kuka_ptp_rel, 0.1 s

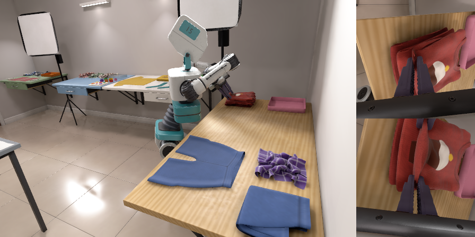R joints 118 -9 -99 111 -100 89 51, 385 79 846, 61 -6 -79, 73 -34 59, 7. L joints 125 74 -119 134 -92 51 123, 436 188 847, 45 -41 -79, 73 -35 59, 7. Torso joints 188. Base. Camera -107 -1509 1369, 5 92 -38, 99 -9 -8

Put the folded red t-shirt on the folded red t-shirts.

R: PTP_REL {A1 0.22, A2 -0.76, A3 -0.22, A4 -0.03, A5 -0.13, A6 0.43, A7 0.48}
R: GRIP(4.5)
L: PTP_REL {A1 -0.07, A2 0.82, A3 -0.13, A4 0.83, A5 -1.07, A6 -0.24, A7 0.34}
L: GRIP(4.3)
